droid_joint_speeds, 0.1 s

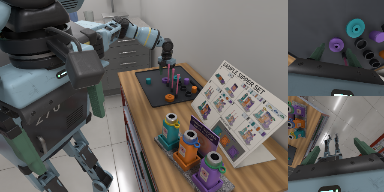R joints 131 36 -73 101 -63 115 -107, 395 -174 458, 0 0 -100, 0 -100 0, 110. L joints 105 110 -112 80 95 -66 48, 178 747 59, 1 0 -100, 98 -19 1, 69. Torso joints 476. Base. Camera 587 -290 658, -40 71 -57, 88 48 -2

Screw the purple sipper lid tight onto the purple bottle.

[0.00, 0.00, 0.00, 0.00, 0.00, 0.00, 0.00, 0.00, 0.00, -0.04, -0.09, -0.04, 0.04, 0.08, -0.01, 0.38, 0.000, 0.000, 0.000, 0.00]
